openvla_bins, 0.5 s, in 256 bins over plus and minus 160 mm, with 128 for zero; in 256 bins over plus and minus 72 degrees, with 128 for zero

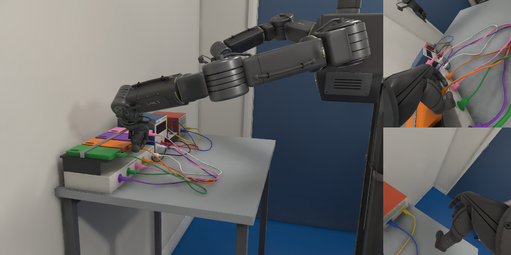R 95 -144 1606, -22 97 12, 28 -6 96, 38, tips 13 5 96, 13 74 97, 5 37 63, -8 34 56, -18 33 50. L -163 73 1130, -16 93 32, -29 26 -92, 6, tips 15 -26 90, 15 -53 91, 5 -37 62, -8 -34 55, -18 -34 50. Base. Camera 1255, 1 -97 -24

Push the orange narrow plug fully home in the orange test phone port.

132 140 133 147 106 126 120 128 128 128 128 128 128 128 128 128 128 128 128 128 128 128 142 102 106 128 128 128 40 128 133 128 127 123 128 128 128 128 128 128 128 128 129 128 128 128 128
